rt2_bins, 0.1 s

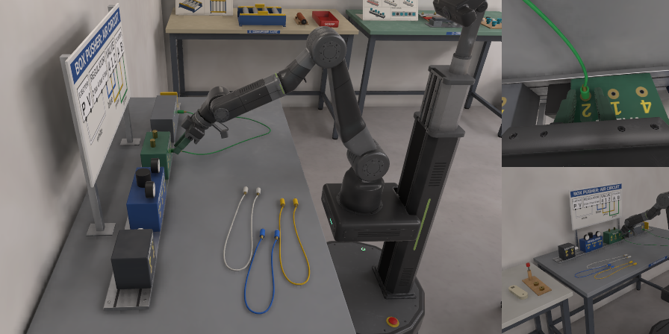R 709 -46 62, 64 0 -77, -1 100 -1, 29. Base. Camera 559 1241 791, -7 -84 -53, -100 6 3

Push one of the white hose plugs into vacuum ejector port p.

0 122 129 136 128 128 124 189 128 128 128
